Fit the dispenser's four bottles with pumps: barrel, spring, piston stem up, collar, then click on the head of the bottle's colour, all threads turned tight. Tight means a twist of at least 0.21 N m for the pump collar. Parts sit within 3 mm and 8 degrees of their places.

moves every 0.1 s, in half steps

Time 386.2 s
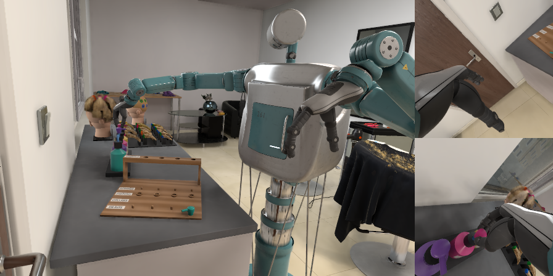C514 R395570584497600497421499562016t516531624i523561625m507562624e478512607 L555534383500600500593500536096t515512623i521394624m504394625e636526399

R499500502
R499494502
R500494500
hold
hold
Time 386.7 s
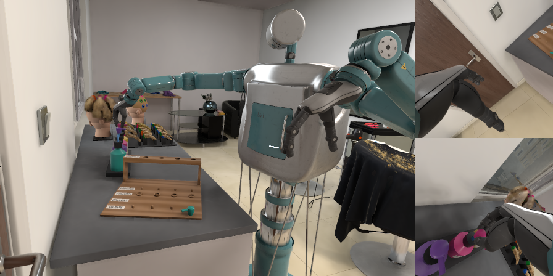C514 R395570584498600498421500561016t515531624i523561625m507562624e478512607 L555533383500600500593500536096t515512623i521394624m504394625e636526399

hold
R500502500
R500508500t503527490i498487496m498488495
Rt501509498i500496499m499496499
R500500500t500499500i500501500m501500500
R500496500t500499500i500501500m501501500
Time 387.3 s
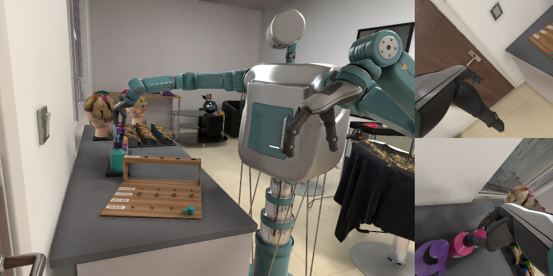C514 R395570584498600498421500561019t515529624i524563625m507563625e478512607 L555534383500600500593500536096t515512623i521394624m504394625e636526399

R500488500t500499500i499502500m501502500
R500476500t500499500i499502500m500502500
R500468500t500495500i500506500m500506500
R500476500t500493500i500507500m499508500
Rt500495500i501505500m499505500
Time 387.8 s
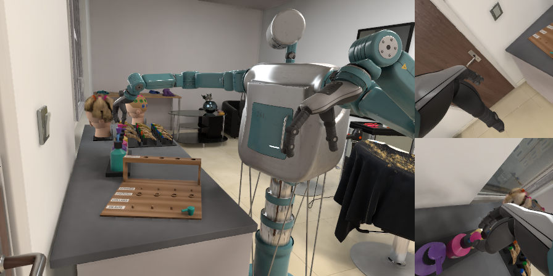C514 R395565584498600498421500561033t515523625i523570626m507571625e479511608 L555533383500600500593500536096t515512623i521394624m504394625e636526399

Rt500498500
hold
R501500498
R506492492500496500500
R514484483500490500500
R528484465500478500500
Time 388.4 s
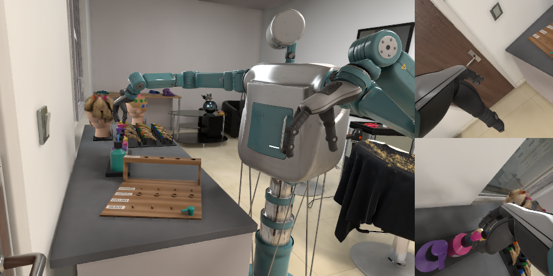C514 R396564583498600498420500560034t515522625i524571626m507572625e479510609 L555534383500600500593500536096t515512623i521394624m504394625e636526399

R540490447500468500500
R548494440500464500500
R548494440500462500500
R546492440500462500500
R545492442499462497500
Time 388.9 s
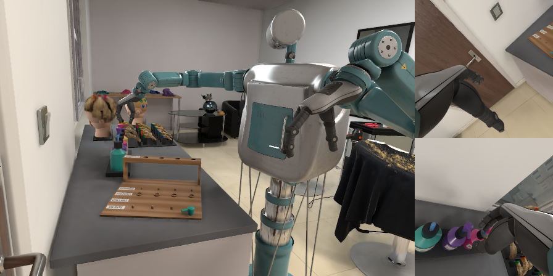C514 R408561567498600498404499530034t515522625i524571626m507572625e483509614 L555534383500600500593500536096t515512623i521394624m504394625e636526399

R545494442499462497500
R545494442500462500500
R545494442500462500500
R545492442500462500500
R545494442500462500500
